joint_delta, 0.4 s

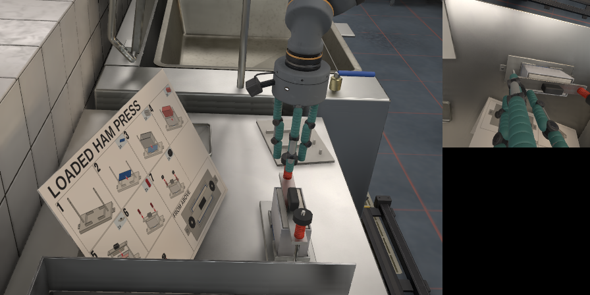R joints -7 3 33 90 -18 68 113, 615 50 144, 0 0 -100, -79 61 1, 40. Torso joints 796. Base. Camera 801 899 706, -5 -84 -54, -100 3 5

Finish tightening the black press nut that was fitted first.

R592370502495495504021500 B500500500
